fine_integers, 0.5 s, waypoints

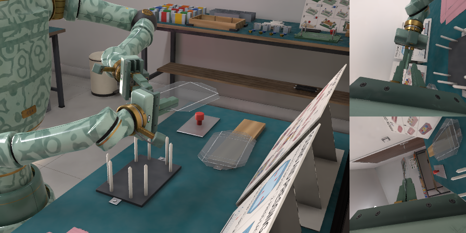R 616 -2 210, 31 95 0, -9 2 -100, 0. L 538 13 218, 79 -61 -11, -11 3 -99, 20. Base. Camera 983 -849 583, -36 84 -41, 92 40 2
61641,-180,20981,-15463,3146,-1719,30,53785,1277,21831,-9184,17681,-16220,1967,0,0,0

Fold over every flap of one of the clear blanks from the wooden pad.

61631,-189,20986,-15484,3149,-1743,0,52608,4572,21435,-9734,16737,-15633,2000,-5,-6,0
